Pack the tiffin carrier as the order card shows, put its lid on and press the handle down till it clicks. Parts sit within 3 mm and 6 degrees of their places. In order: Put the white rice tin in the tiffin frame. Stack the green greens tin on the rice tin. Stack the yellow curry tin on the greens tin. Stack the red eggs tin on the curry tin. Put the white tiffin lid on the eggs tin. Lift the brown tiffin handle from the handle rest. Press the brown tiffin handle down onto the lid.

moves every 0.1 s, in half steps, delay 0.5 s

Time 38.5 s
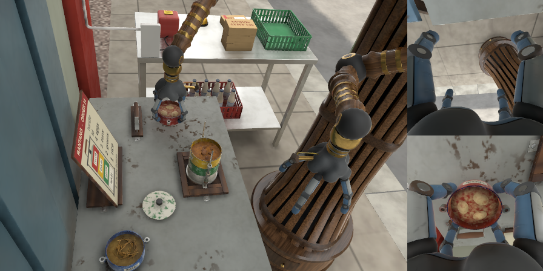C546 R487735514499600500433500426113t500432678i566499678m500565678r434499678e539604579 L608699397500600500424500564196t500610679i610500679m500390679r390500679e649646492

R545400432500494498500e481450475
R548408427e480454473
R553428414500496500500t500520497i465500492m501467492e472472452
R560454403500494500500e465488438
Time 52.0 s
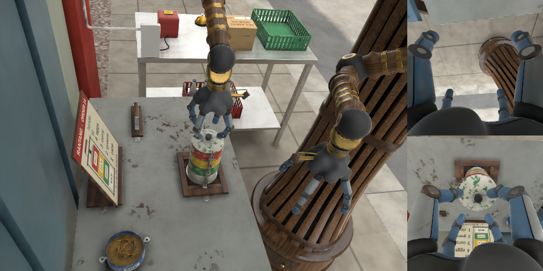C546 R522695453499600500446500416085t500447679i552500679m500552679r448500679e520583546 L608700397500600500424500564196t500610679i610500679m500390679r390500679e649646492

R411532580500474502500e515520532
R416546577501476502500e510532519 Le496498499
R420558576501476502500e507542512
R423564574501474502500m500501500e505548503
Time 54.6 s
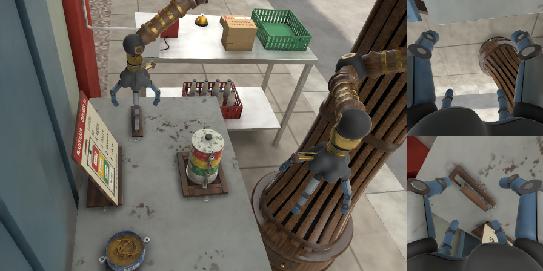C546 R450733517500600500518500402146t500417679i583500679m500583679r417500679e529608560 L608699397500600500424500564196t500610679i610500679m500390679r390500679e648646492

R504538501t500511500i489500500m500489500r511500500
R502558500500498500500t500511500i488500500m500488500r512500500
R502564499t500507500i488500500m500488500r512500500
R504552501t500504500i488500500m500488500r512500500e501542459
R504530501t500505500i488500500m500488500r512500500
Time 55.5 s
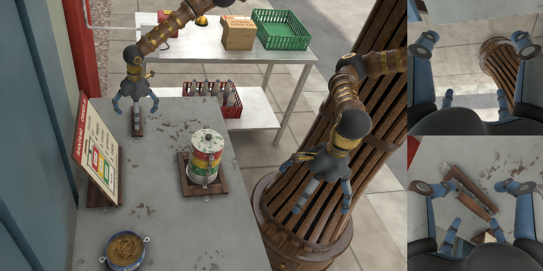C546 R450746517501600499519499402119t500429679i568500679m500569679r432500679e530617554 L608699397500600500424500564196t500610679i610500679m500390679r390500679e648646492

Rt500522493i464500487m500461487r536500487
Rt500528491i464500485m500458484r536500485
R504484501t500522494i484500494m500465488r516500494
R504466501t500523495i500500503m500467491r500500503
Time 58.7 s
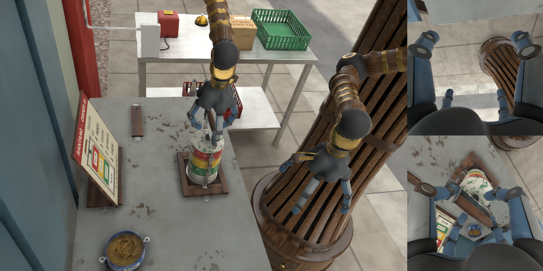C546 R526693450500600500519500402101t500438679i543500676m500559679r457500676e519578544 L608699397500600500424500564196t500610679i610500679m500390679r390500679e649645492

R505502495t500513498i491500498m500484497r509500498
R503506495i491500498m500483497r509500498
R503512497t500511498i495500499m500484497r504500499
R504514499t500508498i502500500m500486497r498500500
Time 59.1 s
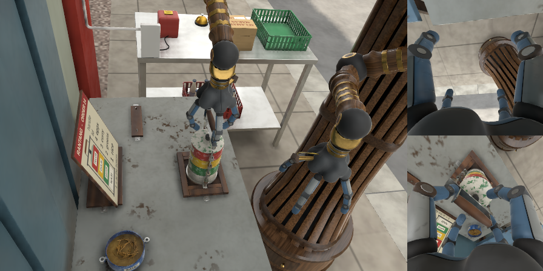C546 R526693450500600500519500402101t500437679i549500678m500558679r451500678e519578544 L608699397500600500424500564196t500610679i610500679m500390679r390500679e649645492

R504516501t500506499i506500502m500489498r495500502
R504516501t500505499i507500502m500491498r493500502
R504518501t500505500i506500502m500492499r494500502e498510489
R502518500t500504500i504500501m500493499r495500501
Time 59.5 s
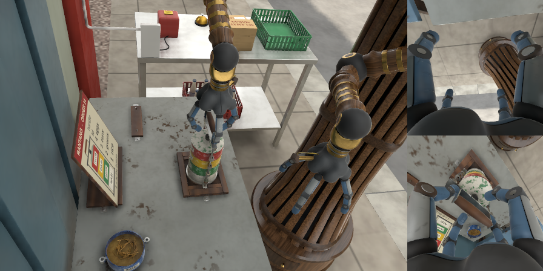C546 R526694449500600500519500402100t500439679i541500676m500559679r458500676e519579543 L608699397500600500424500564196t500610679i610500679m500390679r390500679e649645492

R504518501t500506499i501500500m500492499r499500500
R504526501t500509499i497500499m500488498r503500499
R501532502t500511498i493500498m500485497r507500498
R503534503t500515498i489500497m500481497r511500497
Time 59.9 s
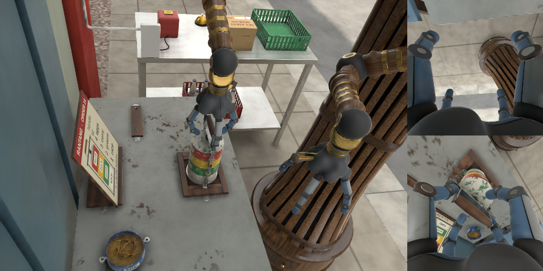C546 R526698449500600500519500402101t500437679i547500678m500558679r453500678e519582543 L608699397500600500424500564196t500610679i610500679m500390679r390500679e649645492

Rt500517497i489500496m500478496r511500496
Ri493500498r507500498
Rt500516498i498500500m500480497r502500500
Rt500514498i503500501m500482498r498500501
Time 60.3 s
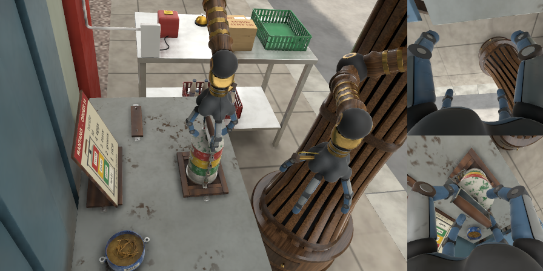C546 R526699449500600500519500402101t500436679i548500678m500557678r452500678e519582542 L609699397500600500424500564196t500610679i610500679m500390679r390500679e649645492

Rt500513499i505500502m500484499r495500502
Rt500511499i506500501m500486499r494500501
R503528503i505500501m500488499r494500501
R503520503i502500500m500487499r498500500
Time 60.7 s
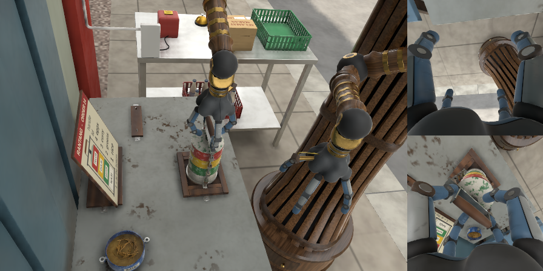C546 R526700449500600500519500402101t500436678i536500674m500557677r463500674e519583541 L609699397500600500424500564196t500610679i610500679m500390679r390500679e648645492

R503512503t500514498i497500499m500483498r503500499
R503502503t500517498i492500498m500479497r508500498
R503496503m500478496
R504490501t500515498i497500499m500480496r503500499
R504488499t500511498i504500501m500483497r496500501
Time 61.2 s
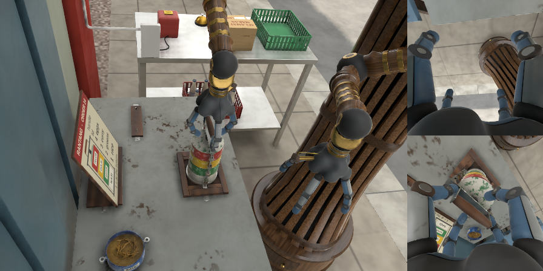C546 R526700449500600500519500402101t500436678i542500676m500557677r457500676e519583541 L609699397500600500424500564196t500610679i610500679m500390679r390500679e648645492

R504488499t500508499i508500503m500486498r492500503
Rt500507499i510500503m500489498r491500503
Rt500506499i508500502m500491498r492500502
Rt500506499i506500501m500492498r494500501
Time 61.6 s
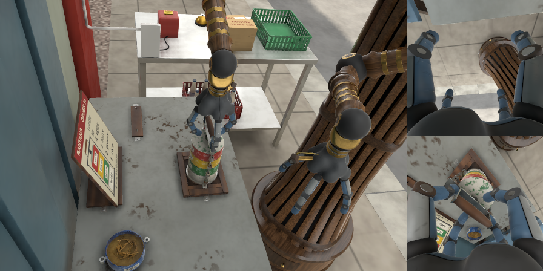C546 R526699449500600500519500402100t500438679i537500675m500558678r463500675e519583543 L608700397500600500424500564196t500610679i610500679m500390679r390500679e648646492

R504496501t500503499i501500500m500496499r499500500
R504500501t500501500i496500499m500499500r504500499
Rt500499500i497500499m500501500r503500499
Rt500498500i499500500m500501500r501500500
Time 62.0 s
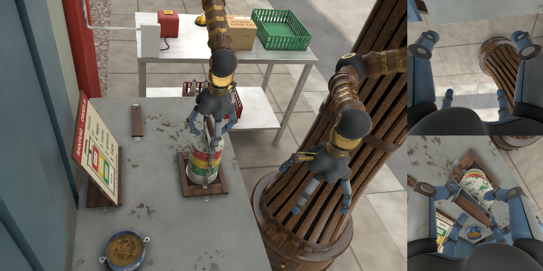C546 R526698449500600500519500402101t500437679i543500677m500558680r456500677e519582543 L608699397500600500424500564196t500610679i610500679m500390679r390500679e649646492

Rt500498500i502500500m500502500r498500500
Rt500497500i503500500m500503500r497500500
R502498500t500493500i514500501m500508500r486500501
R502494500t500488500i524500502m500512500r476500502
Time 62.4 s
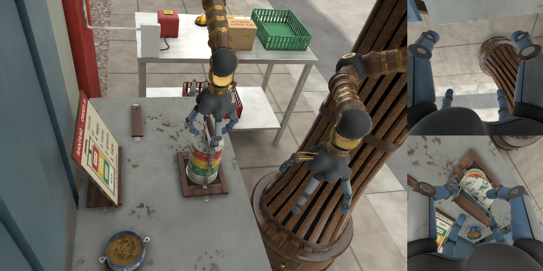C546 R526698449500600500519500402102t500436679i547500677m500558680r453500677e519582543 L608699397500600500424500564196t500610679i610500679m500390679r390500679e649645492

R504484501t500485499i527500501m500515499r473500501
R504470501t500487499i522500500m501514499r478500500e500478502
R504448501t500494500i513500500r487500500e499464504
R504424501t500499500e503450507
R491416512t500503500m500502500
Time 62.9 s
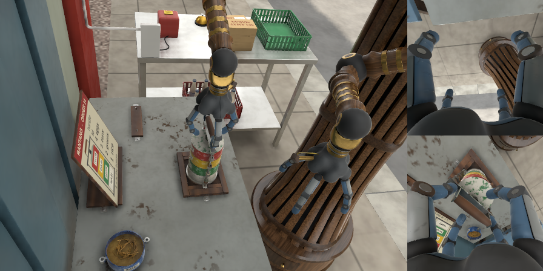C546 R526698449500600500519500402111t500431679i550500677m499563680r450500677e519582543 L608699397500600500424500564196t500610679i610500679m500390679r390500679e649646492

R471422536t500504500
R450444562
R436470579t500501500e528476572
R434488581e528488566
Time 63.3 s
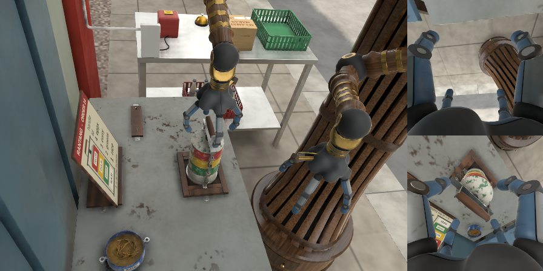C546 R526692449500600500519500402144t500415679i578500679m500579679r422500679e519577543 L608699397500600500424500564196t500610679i610500679m500390679r390500679e649645492

R440492572e524492553
R455494553
R474494533
R488496518
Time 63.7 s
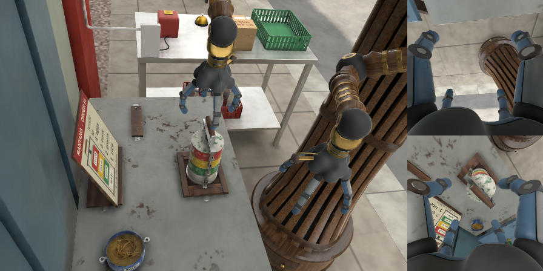C546 R520676456500600500519500402142t500419679i580500679m500581679r420500679e523566553 L608699397500600500424500564196t500610679i610500679m500390679r390500679e649645492

hold
hold
R504498501
hold
